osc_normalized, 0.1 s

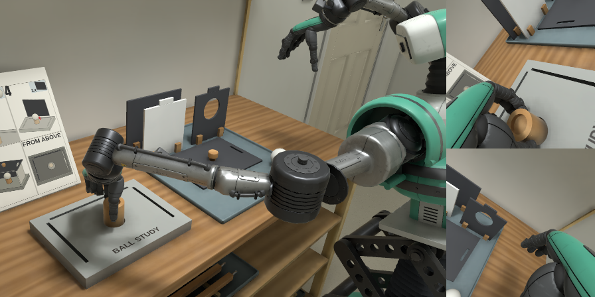R 454 77 1098, 0 0 -100, 100 0 0, 96, tips 15 -12 123, 21 106 124, 4 106 125, -13 107 122, -28 104 102. L 436 660 844, -2 -2 -100, -89 46 1, 36, tips 16 -19 124, 24 -72 125, 6 -70 125, -10 -43 56, -22 -42 51. Base. Camera -208 1022 1395, 61 -64 -47, -67 -73 12

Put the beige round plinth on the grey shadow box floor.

[0.000, 0.000, 0.000, 0.000, 0.000, 0.000, -1.00, 0.000, 0.000, 0.000, 0.000, 0.000, 0.000, 0.000, 0.000, 0.000, 0.000, 0.000, 0.000, 0.000, 0.000, 0.000, -0.004, 0.002, -0.012, 0.000, 0.000, 0.000, 0.54, 0.000, 0.000, 0.000, 0.000, 0.000, 0.000, 0.000, 0.000, 0.000, 0.000, 0.000, 0.000, 0.000, 0.000, 0.000, 0.000, 0.000, 0.000]
